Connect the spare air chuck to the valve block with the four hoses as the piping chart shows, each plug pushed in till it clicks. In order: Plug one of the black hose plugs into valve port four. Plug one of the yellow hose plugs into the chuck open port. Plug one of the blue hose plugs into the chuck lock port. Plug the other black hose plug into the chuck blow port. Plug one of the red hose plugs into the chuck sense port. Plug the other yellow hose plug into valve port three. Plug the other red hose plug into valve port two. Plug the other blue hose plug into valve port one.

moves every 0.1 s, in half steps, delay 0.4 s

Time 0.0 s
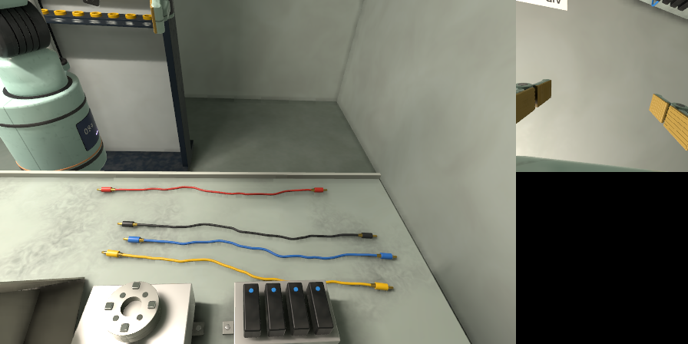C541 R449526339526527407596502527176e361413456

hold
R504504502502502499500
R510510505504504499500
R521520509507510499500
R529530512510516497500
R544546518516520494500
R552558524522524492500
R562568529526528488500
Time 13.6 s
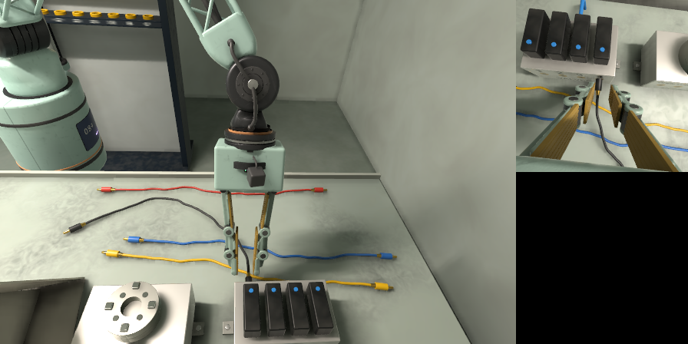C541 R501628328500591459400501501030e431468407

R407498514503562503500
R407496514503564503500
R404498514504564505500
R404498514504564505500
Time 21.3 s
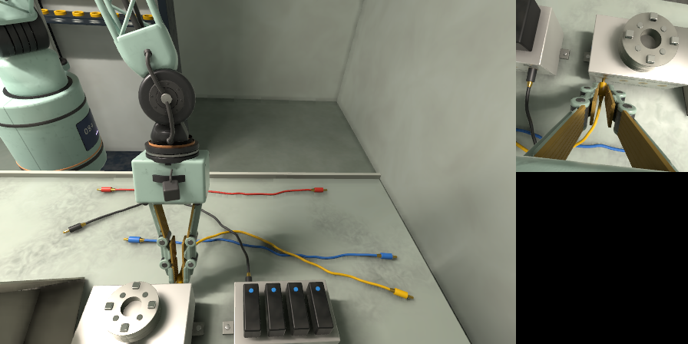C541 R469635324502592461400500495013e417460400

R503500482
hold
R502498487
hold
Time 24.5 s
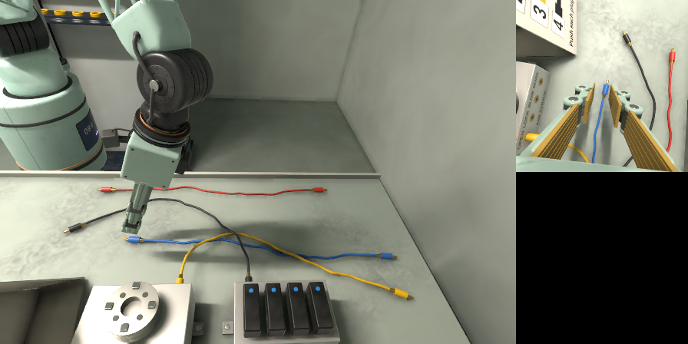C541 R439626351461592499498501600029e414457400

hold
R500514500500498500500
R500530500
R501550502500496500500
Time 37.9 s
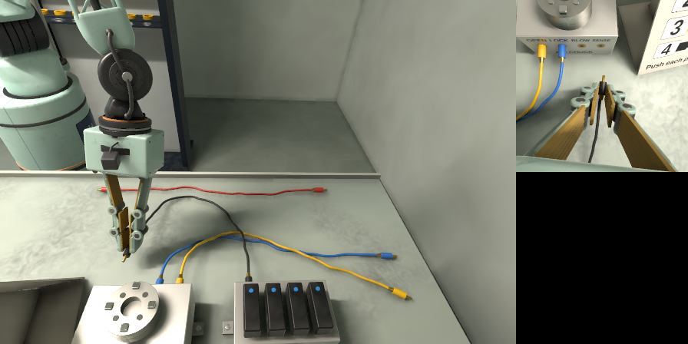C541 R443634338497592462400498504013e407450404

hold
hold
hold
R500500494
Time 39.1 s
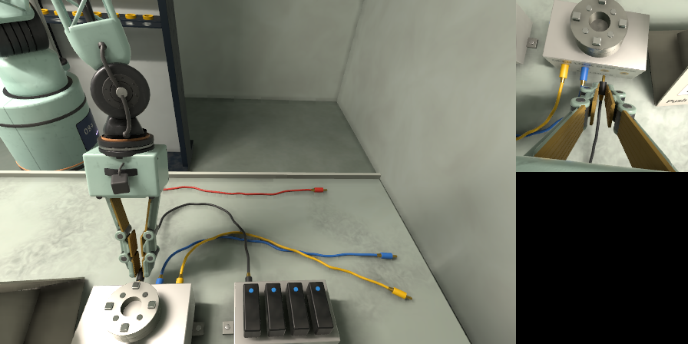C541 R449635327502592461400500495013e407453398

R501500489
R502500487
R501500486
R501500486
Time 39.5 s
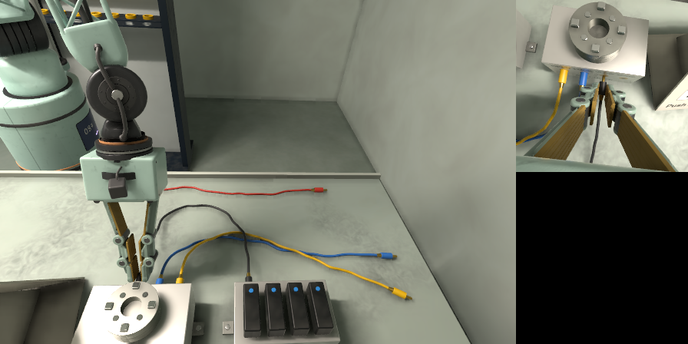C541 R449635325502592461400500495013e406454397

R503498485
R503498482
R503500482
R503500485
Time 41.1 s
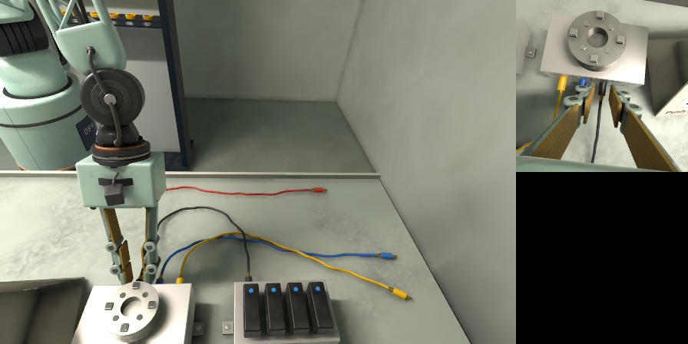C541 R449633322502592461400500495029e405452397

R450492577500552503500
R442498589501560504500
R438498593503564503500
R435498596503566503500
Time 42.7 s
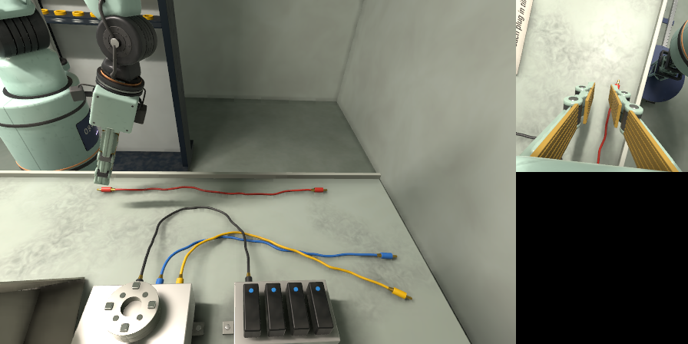C541 R409626388463592492484502599030e403439421

R500500500
hold
R500504500
R500516500
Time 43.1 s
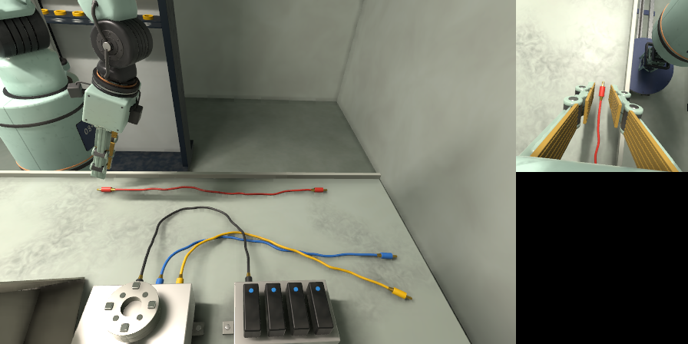C541 R406627393462592497495501600030e403439420

R500530500
R500546500
R502558499500498500500
R503556500
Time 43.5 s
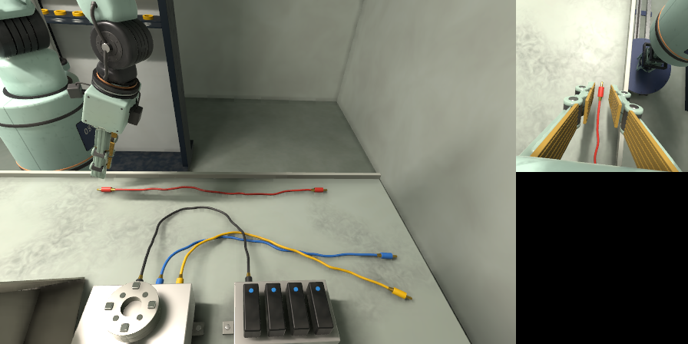C541 R406628393461592498496500600030e404440419

R501544502
R498530501
R500520500
hold
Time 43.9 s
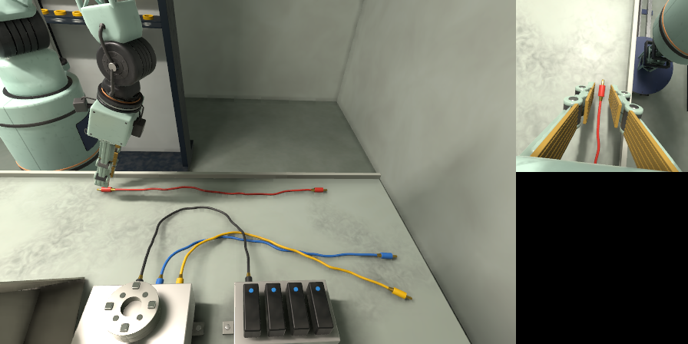C541 R406638393460592499495499600029e413449413

hold
hold
hold
R500500500499500498470
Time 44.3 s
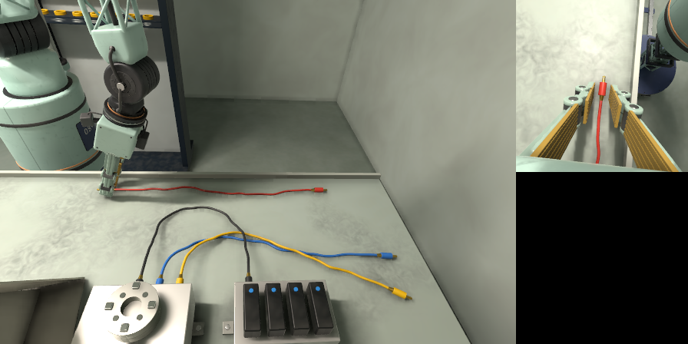C541 R406645393461592498495500600029e416452411

hold
hold
hold
hold
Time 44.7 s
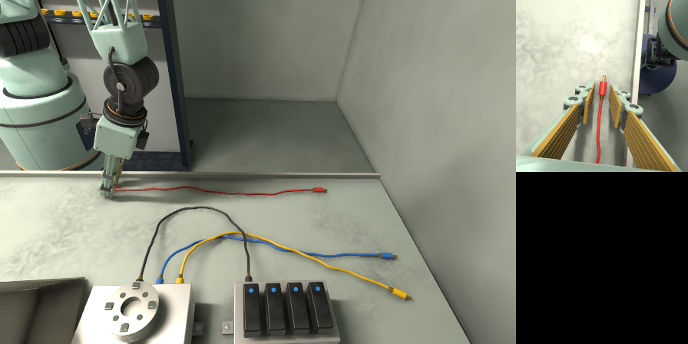C541 R406645393461592498495500600030e416452411

hold
R500498500
R500488500
R500474497500498500500
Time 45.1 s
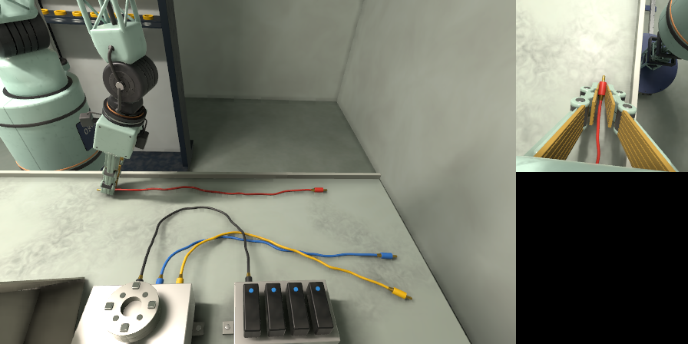C541 R406645393461592498495500600013e416452411

R507466486501490502500
R515464474501480502500
R524472458501466502500
R533482443498452501500
R541492428497442500500
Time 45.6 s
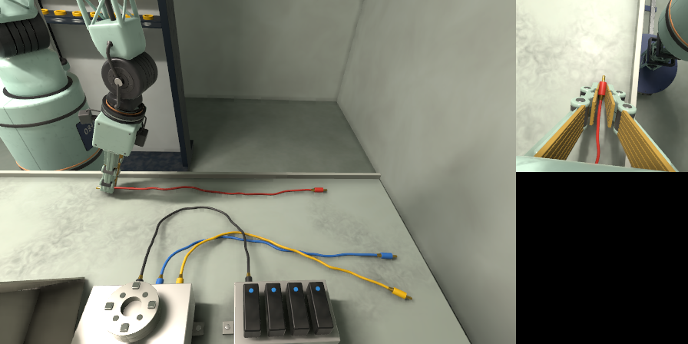C541 R406641392462592497493500600013e412448413

R544494422497436500500
R544494420494434500500
R546494421493434498500
R548496421495434497500
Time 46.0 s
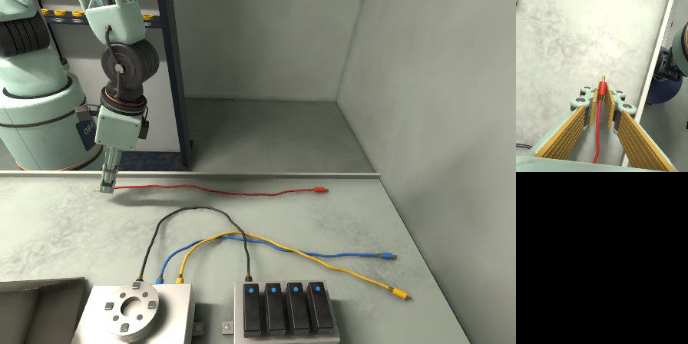C541 R411636384463592490470498595013e410446415

R547496420496434498500
R547494420496434498500
R547494420496434495500
R544496422496438495500
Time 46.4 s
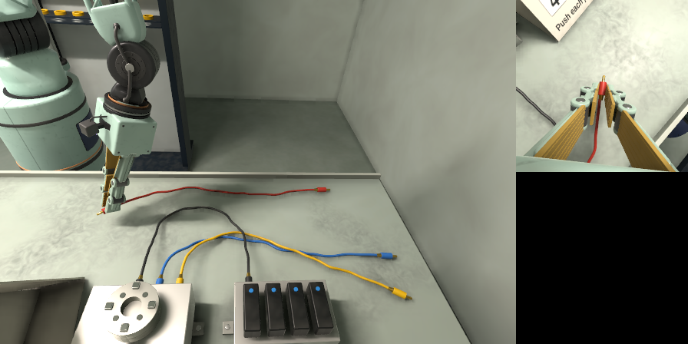C541 R421634364473592472425498566013e409446413

R541498425497444497500
R537500429497458497500
R527504437497472497500
R519506452497484497500
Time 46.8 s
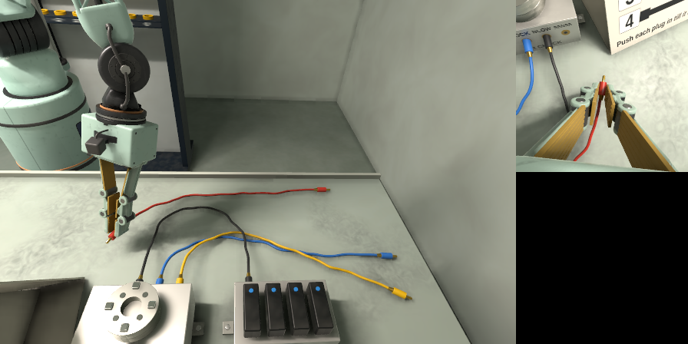C541 R430634349487592464404498529013e406446408

R514502467
R506500482
R502500493
hold
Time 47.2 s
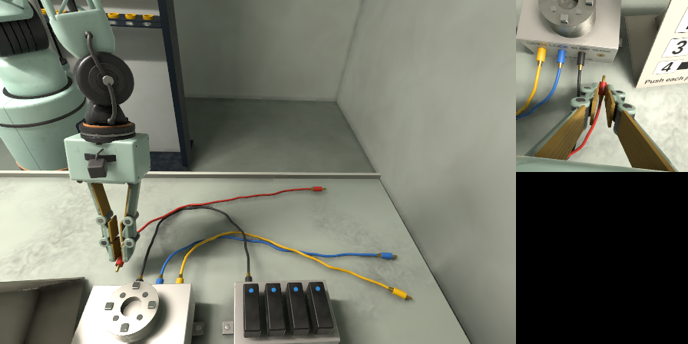C541 R437635333500592462400499496013e402449399

hold
R502502499
R502502493
R501500489
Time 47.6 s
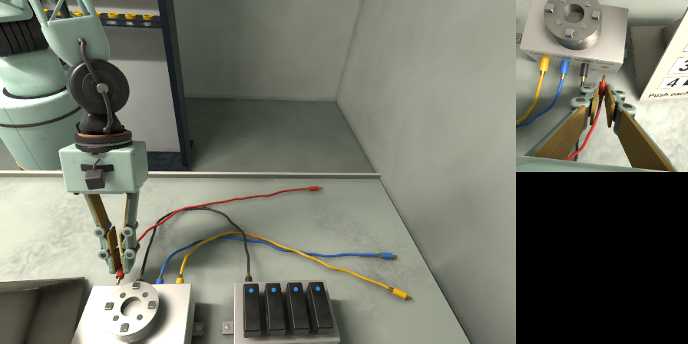C541 R439635329502592461400500495013e402450398

R501498489
R501500489
R501500489
R501500489
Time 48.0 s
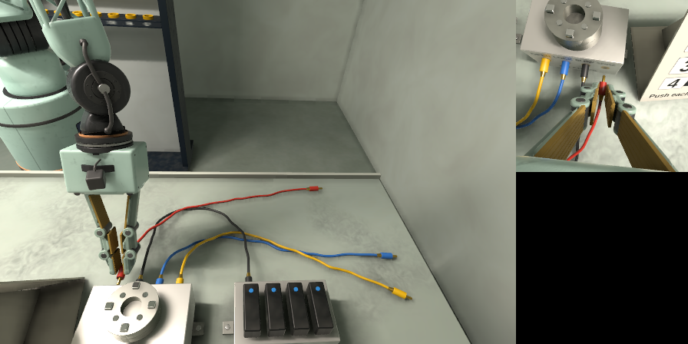C541 R439635328502592461400500495013e402450397

R501498489
R501500489
R501500489
R502498487
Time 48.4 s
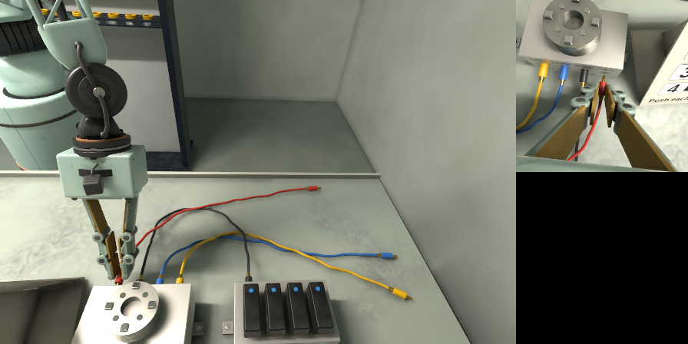C541 R439635326502592461400500495013e402451396

R501498486
R503498485
R503498485
R503498482
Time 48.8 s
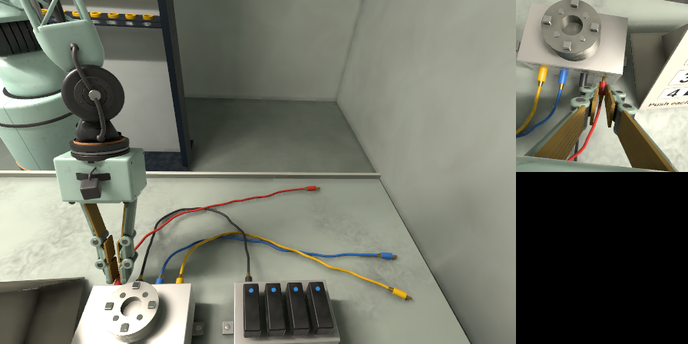C541 R439635324502592461400500495013e401452395

R502498480
R501498483
R503498485
hold
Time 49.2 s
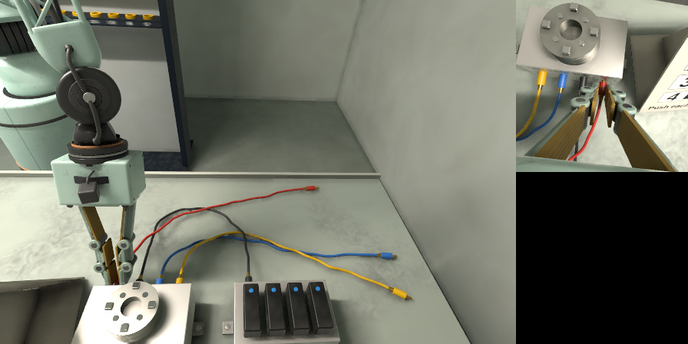C541 R439635322502592462400500495013e401452394

hold
R503498492497500500516
R502498496
R502498499
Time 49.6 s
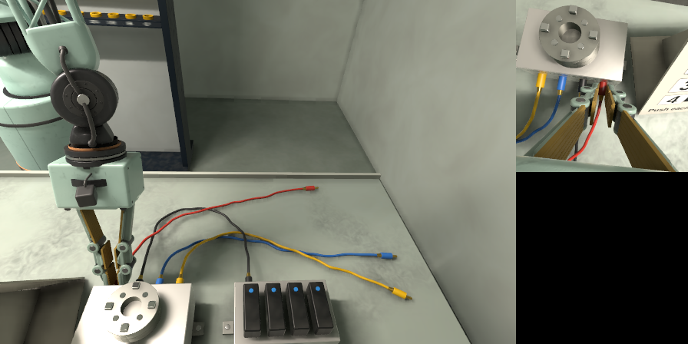C541 R439635321502593462400500495013e401452393

R501496502
R501488507
R499474514
R498458523
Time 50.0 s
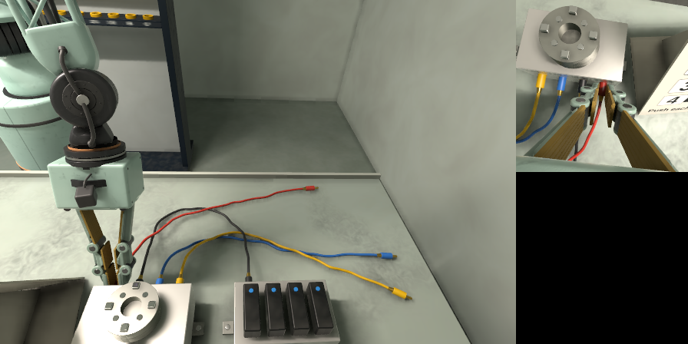C541 R439635321502593462400500495013e400452393

R501452528
R514454525500498500500
R531464521501494502500
R561476513501486502500
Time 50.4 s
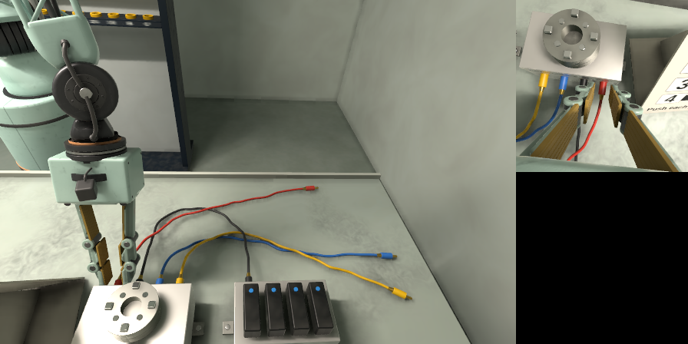C541 R439631323502592461400500495030e399448398

R589488508500482500500
R610496505500478500500
R625498504500474500500
R628498501499472498500
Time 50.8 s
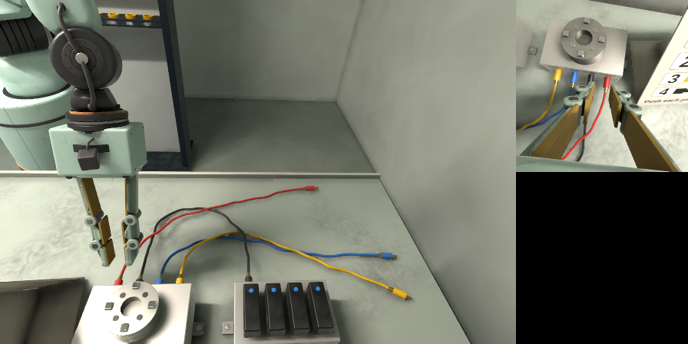C541 R442622328503592461400500492030e397443404

R629498500499472496500
R629496500499470496500
R629498500499470496500
R629498500498472494500
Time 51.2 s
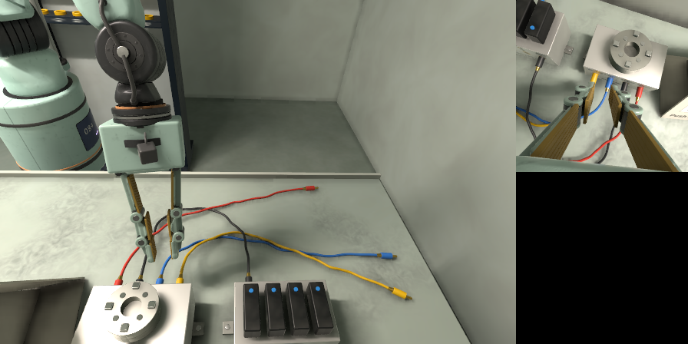C541 R469620329509592462403498474030e409449407

R629498500498472494500
R629498500498470494500
R629498500498470494500
R628498501499472493500
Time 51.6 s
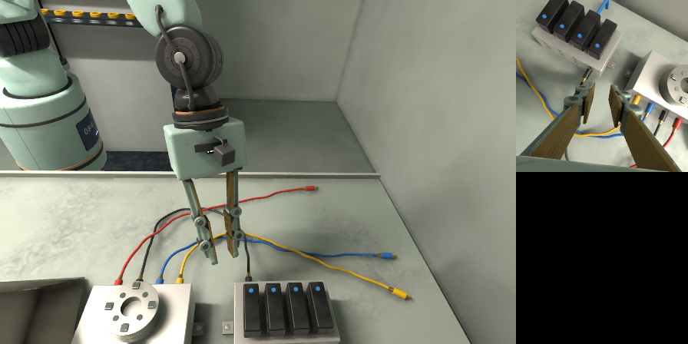C541 R497620329516592465411498454030e420457407

R628498498499472493500
R625500498498472494500
R622502498498472494500
R614502494499474493500
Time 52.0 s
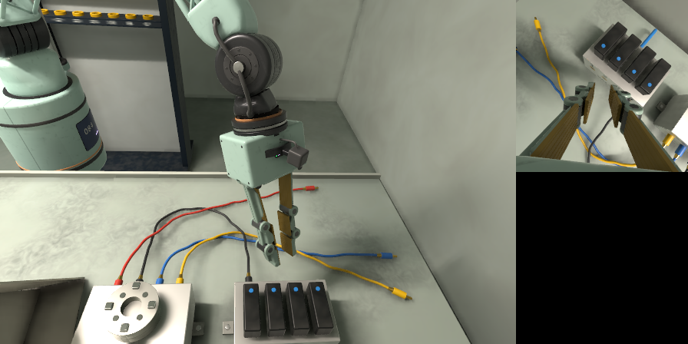C541 R522620330522592468421498439030e428465407

R604504489499478493500
R595506487498480491500
R586510484498480491500
R578510480498482494500
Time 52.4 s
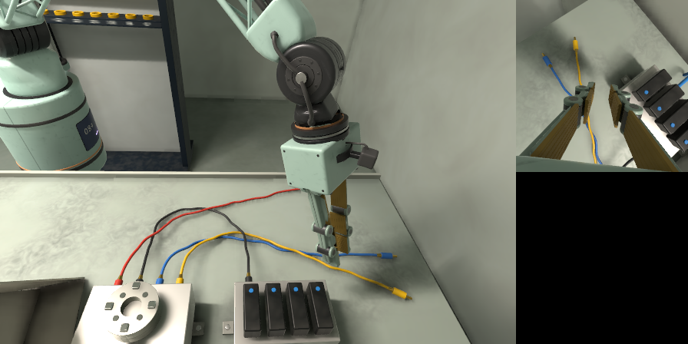C541 R552619330529592475437498423030e443484404

R570508480498486494500
R552508484498490494500
R535506486498492494500
R518504490
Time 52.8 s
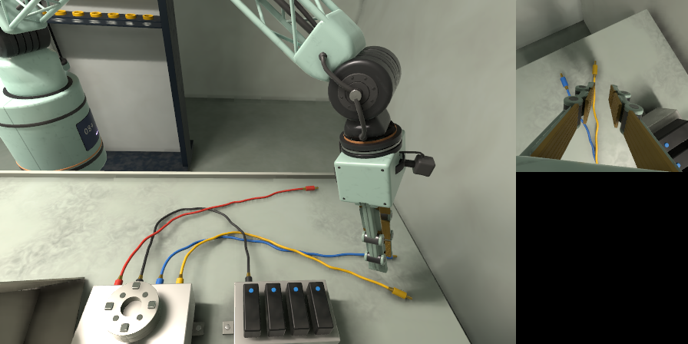C541 R570620328533592479447499415030e449497401

hold
hold
hold
hold
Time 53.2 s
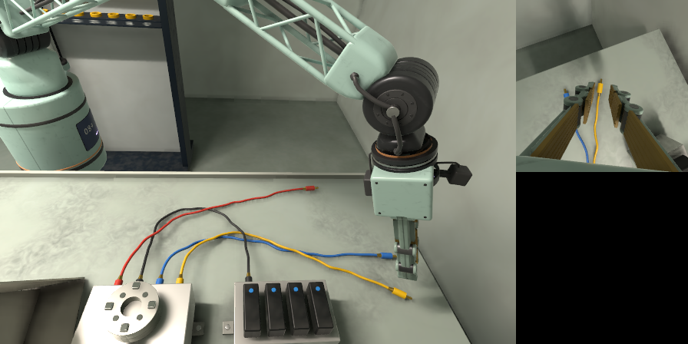C541 R583622325535592482456499410030e455513398

hold
R500512500
R502526499
R504546499500502500500
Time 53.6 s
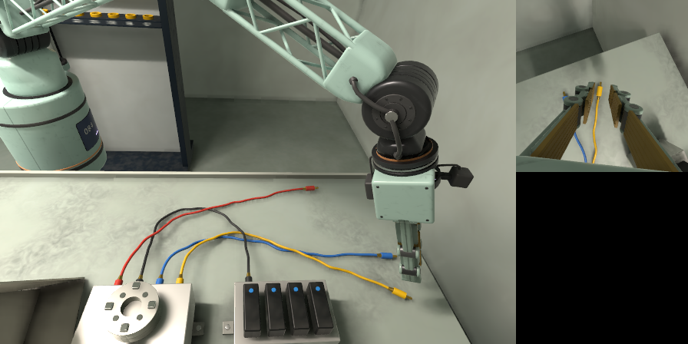C541 R583622324536591481456500410030e455511398

R506558500500504500500
R506566500
R504560499499502498500
R502548499
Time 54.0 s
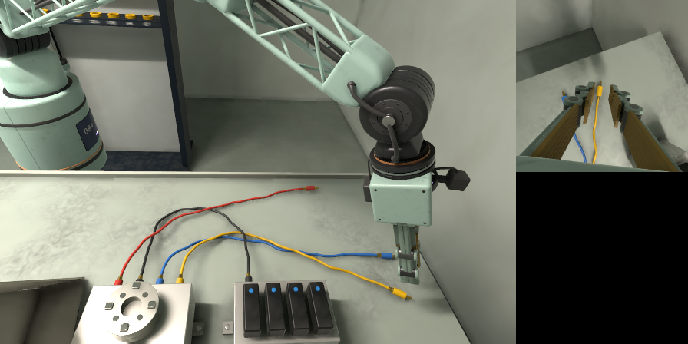C541 R583626324536591481455500411030e456514398

R500538500
R500526500
R500518500
R498508501
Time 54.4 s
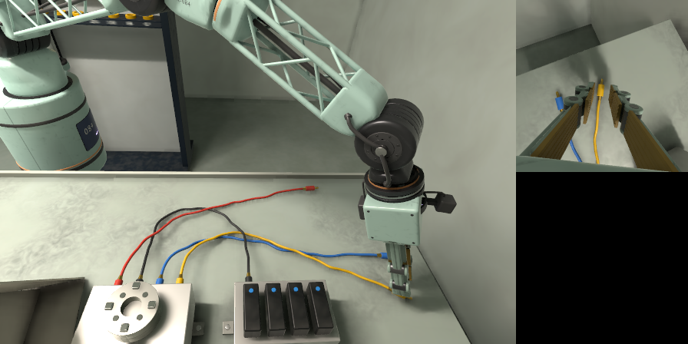C541 R584638324536591481454500411030e458521397

hold
R500500500
hold
hold
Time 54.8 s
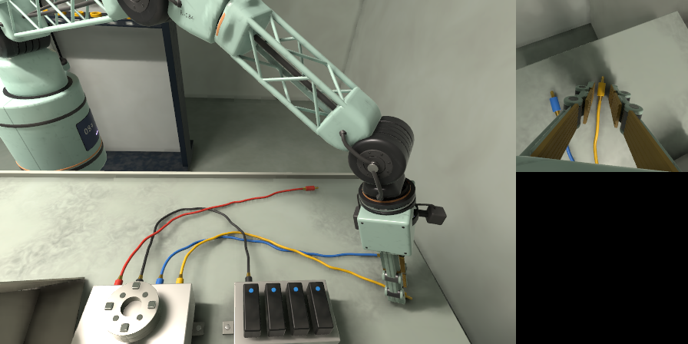C541 R584644324536591480453500412029e459524397

hold
R500500500500502500470
R500500500
R500500500500500500500
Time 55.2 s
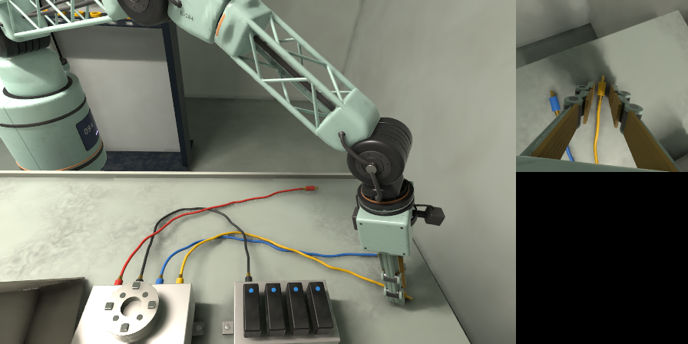C541 R584645324536591480453499412030e459524397

hold
hold
hold
R500492500
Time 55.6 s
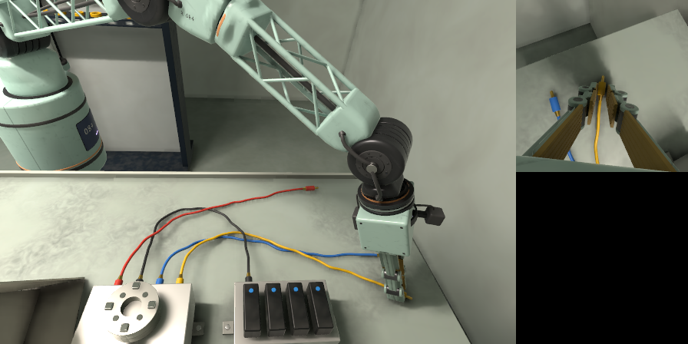C541 R584645324536591480453500412014e459524397

R500478500
R490466503500504500500
R471462506501512502500
R447464512501522502500
R422474520501532502500
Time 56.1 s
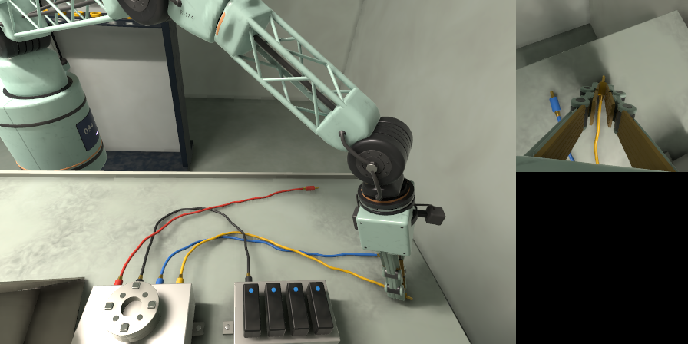C541 R584642324536591480453500412013e459522397

R406486523501540504500
R399494524501544507500
R398496522501544507500
R399496524501544507500
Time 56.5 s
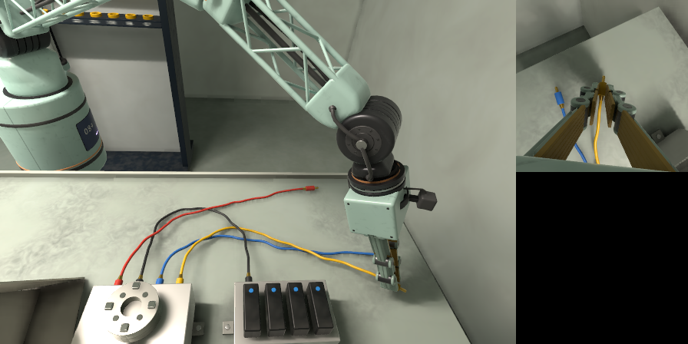C541 R573636326535590475440501420013e453505401

R397496525502546509500
R395496525502548509500
R390496523501548507500
R392496519501548507500
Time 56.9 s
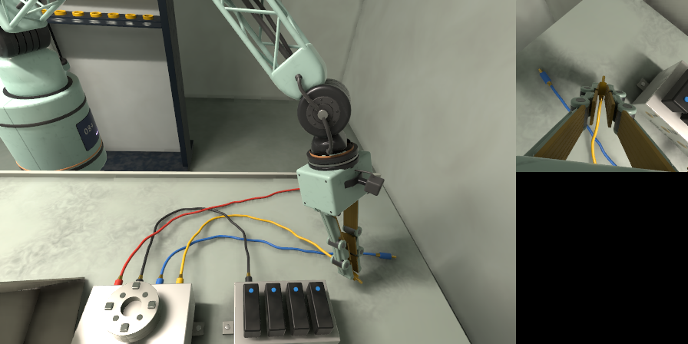C541 R551634332526590466418502443013e447487407

R400498515501544507500
R419502498501536507500
R440506483502526506500
R462512472502516506500
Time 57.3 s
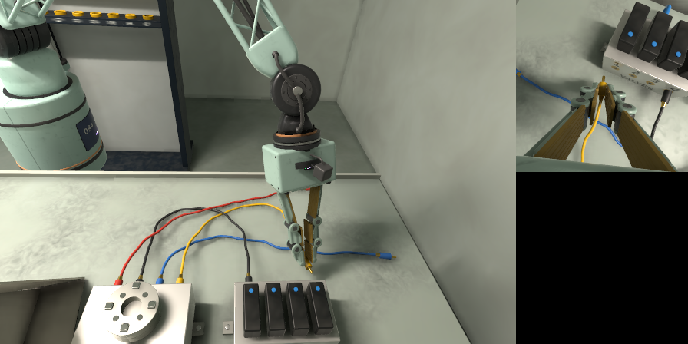C541 R528633337513591460403503474013e441476413

R484510469
R496506480
R498502491498502501500
R502498499
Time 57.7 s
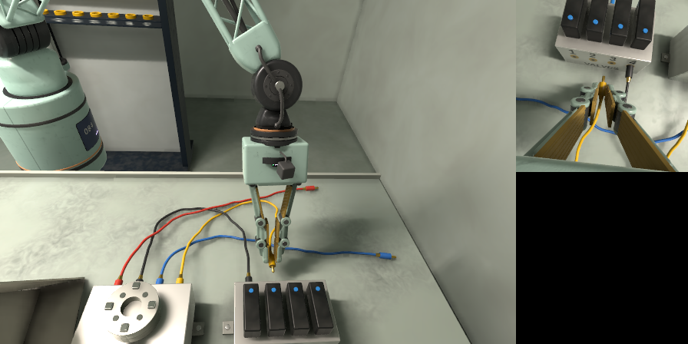C541 R514634335503591459400501493013e439474411

hold
hold
hold
hold
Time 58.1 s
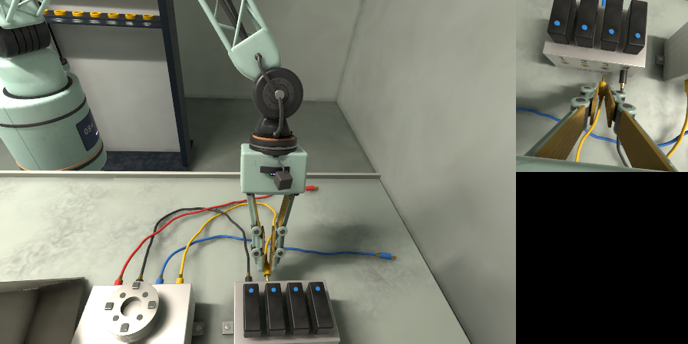C541 R513635333502591459400500495013e439475409

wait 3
R500500497
R499500493
R499500490
R501500489
R501500489
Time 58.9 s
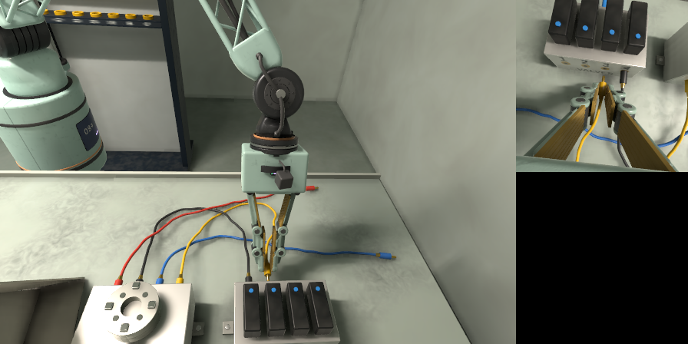C541 R514635332502591459400499495013e439475410

R500500487
R500500487
R501500489
R501500489499498498500
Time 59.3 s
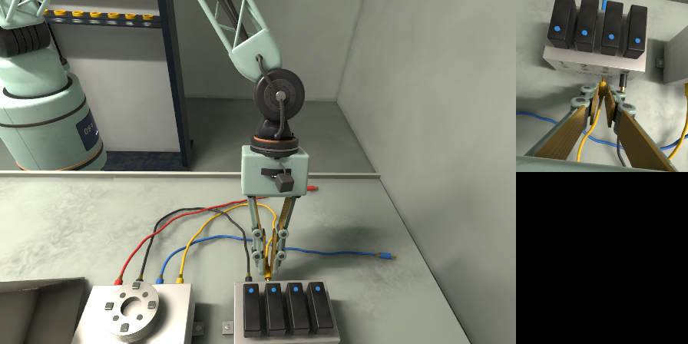C541 R514635330501591459400499495013e439476408

R501500489
R502500487
R502500487
R501500486
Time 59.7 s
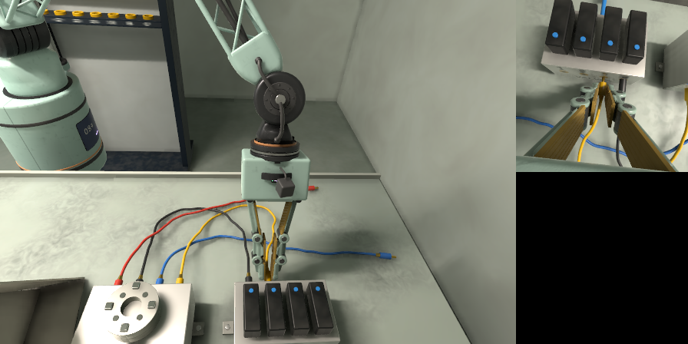C541 R514635328502591459400500495013e439477407

R501500483
R503500482
R503500482
hold
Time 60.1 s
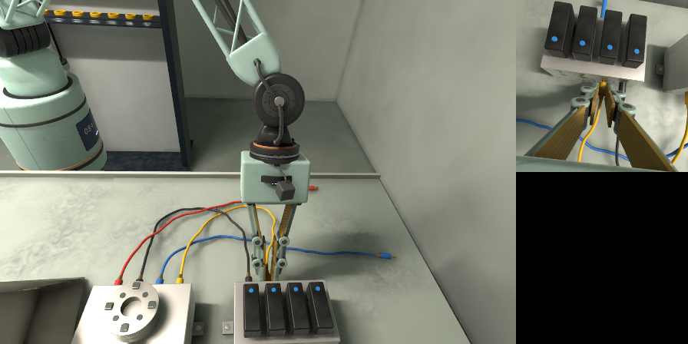C541 R514635326502591460400500494013e439477406

hold
hold
R501498492497502500516
R500498494
